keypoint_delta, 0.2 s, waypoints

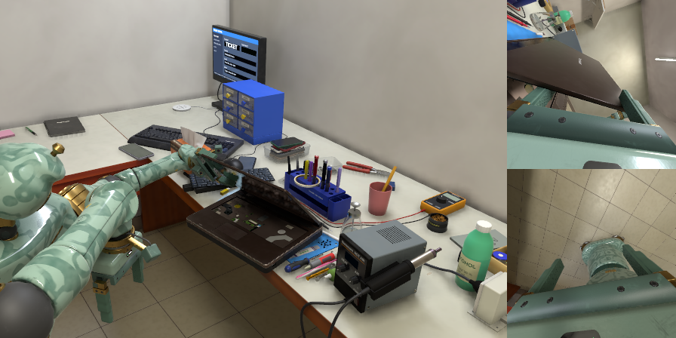R -245 627 724, 0 100 0, -27 0 -96, 110. L -82 620 1291, 62 -14 -77, -47 -85 -22, 110. Camera 766, 1 43 90, 100 -2 0

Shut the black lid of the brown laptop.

R502501503500500499500499499 L492527496474548466509503515
